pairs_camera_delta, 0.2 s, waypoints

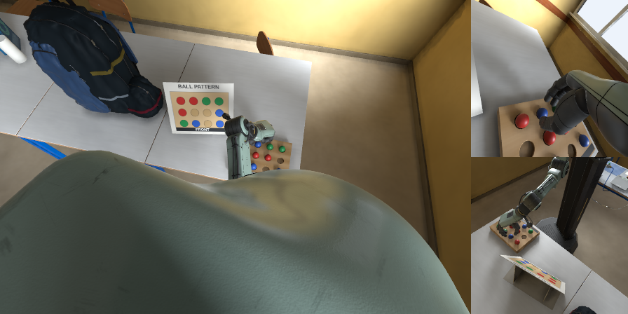R 100 -76 1001, 0 41 91, 85 -49 22, 36, tips 19 28 148, 31 84 150, 8 84 150, -14 49 80. Camera 1717, 0 -41 -91

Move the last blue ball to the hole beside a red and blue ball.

position x=+0 y=+3 z=+8 rotation rx=+0.0 ry=-0.1 rz=+0.0 grip=-1 thumb thumb_x=+0 thumb_y=+0 thumb_z=+0 index index_x=+0 index_y=+0 index_z=+0 ring ring_x=+0 ring_y=+0 ring_z=+0
